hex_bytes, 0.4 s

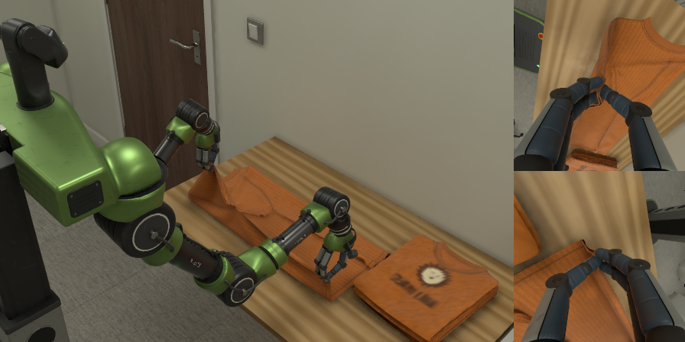R 193 1237 1245, -27 93 -25, -86 -35 -38, 0, tips 0 -6 145, 12 3 146, -12 7 148. L -152 1123 1617, 0 100 0, 48 0 87, 0, tips 0 5 146, 12 -4 148, -12 -3 146. Base. Camera 2109, 0 58 82, 100 0 0

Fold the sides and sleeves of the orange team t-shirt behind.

8458FD865800800800FFF80080080080080080080080080085E700804800800800FFF80080080080080080080080080091E7F4800
